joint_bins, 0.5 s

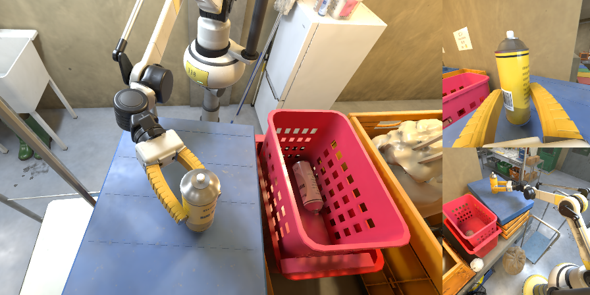R joints -23 59 114 80 53 90, 773 537 434, 24 96 -15, 97 -23 10, 57. Torso joints 455. Camera 892 626 836, -51 -28 -81, -60 80 10

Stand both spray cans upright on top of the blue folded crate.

128 132 132 128 128 130 110 128
